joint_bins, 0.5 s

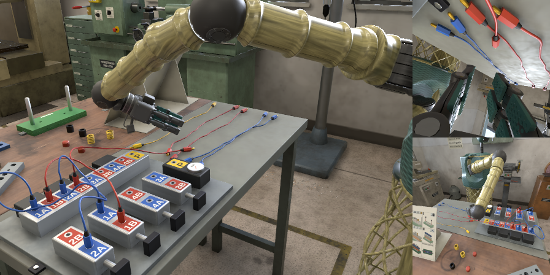R joints 110 17 -55 80 13 -99 -44, 450 -712 110, -77 41 -49, -46 -89 -2, 32. Torso joints 636. Camera 1036 171 548, -57 -71 -42, -77 63 -1

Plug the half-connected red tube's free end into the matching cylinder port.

114 132 137 122 119 128 126 72 128
